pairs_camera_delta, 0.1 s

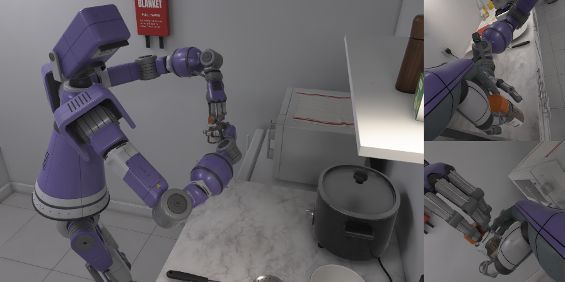R 6 -45 1409, -65 -18 74, 75 -32 58, 58, tips 15 10 124, 24 84 126, 6 83 125, -10 41 66. L 4 -87 1388, -3 89 45, -24 -44 86, 30, tips 15 -23 125, 22 -69 125, 4 -68 125, -13 -59 120. Camera 865, -1 -88 -47

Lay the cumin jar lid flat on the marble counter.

R: position x=+0 y=+0 z=+0 grip=-6 thumb thumb_x=+0 thumb_y=+5 thumb_z=+0 index index_x=+0 index_y=-5 index_z=+0 middle middle_x=+0 middle_y=-5 middle_z=+0 ring ring_x=+0 ring_y=+0 ring_z=+0 | L: position x=+0 y=-1 z=+0 grip=-15 thumb thumb_x=+2 thumb_y=-28 thumb_z=-9 index index_x=-2 index_y=+19 index_z=-6 middle middle_x=+1 middle_y=+9 middle_z=-3 ring ring_x=+0 ring_y=+0 ring_z=+0
